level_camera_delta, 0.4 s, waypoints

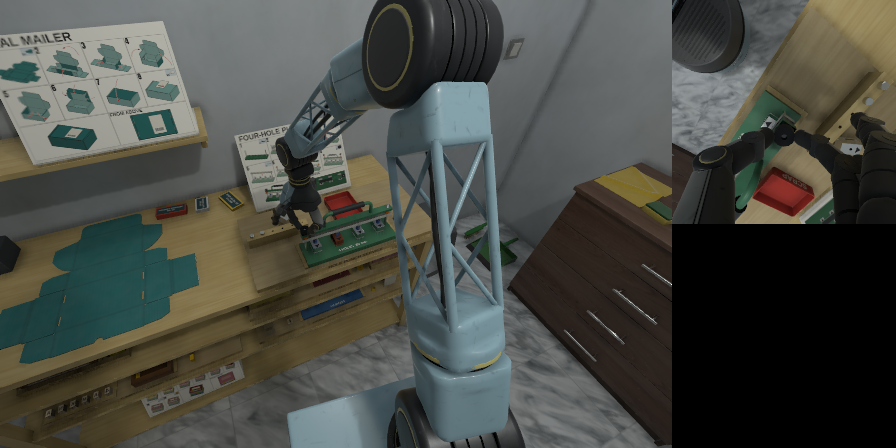R -99 684 660, -1 100 0, -83 -1 55, 25, tips 0 -25 176, 30 95 176, 0 23 178, -30 108 170. Camera 1636, 0 71 70, 100 0 0

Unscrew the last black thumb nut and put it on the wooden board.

R500498500500574500505t500497500i500500500m500503499r500501499
